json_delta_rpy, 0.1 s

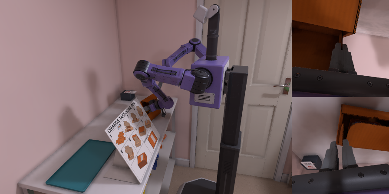R 454 -142 218, 32 1 -95, -27 96 -8, 14. L 484 80 117, 91 -4 -41, 4 100 -2, 2. Base. Camera -133 1180 671, 45 -83 -34, -89 -46 -4

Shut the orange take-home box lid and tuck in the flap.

{"right": {"position": {"x": 2.1, "y": 6.5, "z": 4.6}, "rotation": {"roll": -0.9, "pitch": 2.7, "yaw": 2.7}, "grip": 0.57}, "left": {"grip": 0.00}}
